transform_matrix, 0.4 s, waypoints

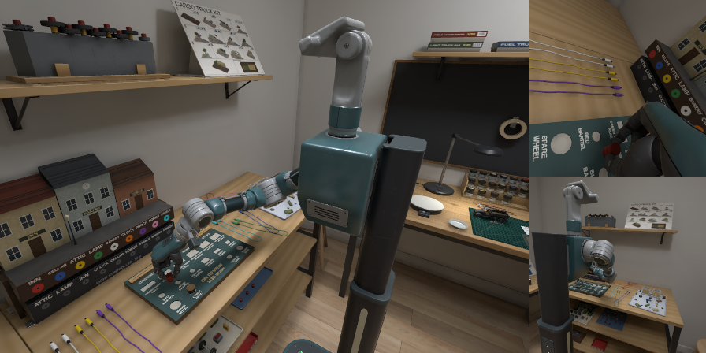R 439 285 76, 0 -1 -100, 66 75 -1, 5, tips 17 32 124, 16 59 126, 7 45 64, -10 42 57, -21 41 51. Base. Camera -118 651 680, 48 -78 -40, -85 -53 2
matrix: -0.749 0.663 0.000 0.439 0.663 0.749 -0.013 0.285 -0.009 -0.009 -1.000 0.076; gripper: 0.005; thumb: 0.017 0.032 0.124; index: 0.016 0.059 0.126; middle: 0.007 0.045 0.064; ring: -0.010 0.042 0.057; little: -0.021 0.041 0.051
base: 0.000 0.000 0.000

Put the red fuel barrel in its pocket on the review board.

matrix: -0.760 0.650 -0.002 0.444 0.650 0.760 -0.005 0.318 -0.001 -0.005 -1.000 0.058; gripper: 0.000; thumb: 0.016 0.040 0.122; index: 0.017 0.051 0.123; middle: 0.006 0.045 0.064; ring: -0.011 0.042 0.057; little: -0.021 0.041 0.052
